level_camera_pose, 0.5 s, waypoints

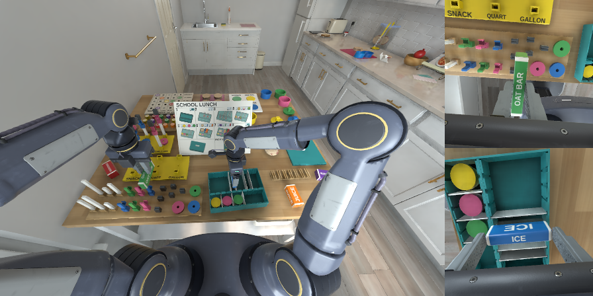R 49 577 352, 1 100 0, -11 0 99, 96. L -269 433 279, 0 100 -1, 100 0 2, 17. Base. Head -2 49. Camera 693, 0 75 66, 100 0 0
R512644338501600500489500599096 L433608320500600499600500502017 B500500500 E500500

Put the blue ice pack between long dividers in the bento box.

R512647338500600500489500599093 L433608320500600499600500502014 B500501500
